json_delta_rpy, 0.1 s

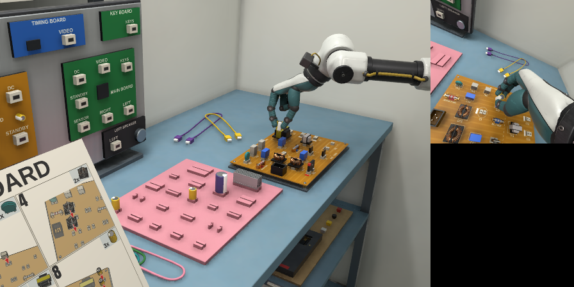R 461 -493 90, 11 18 -98, 86 -52 0, 7, tips 15 35 124, 24 55 125, 7 58 125, -10 42 56, -22 41 51. Base. Camera 420 589 489, 17 -90 -40, -98 -20 3

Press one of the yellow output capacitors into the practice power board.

{"arm": {"position": {"x": -5.1, "y": -23.2, "z": -1.3}, "rotation": {"roll": 0.1, "pitch": 0.0, "yaw": -3.6}, "grip": 0.00}}
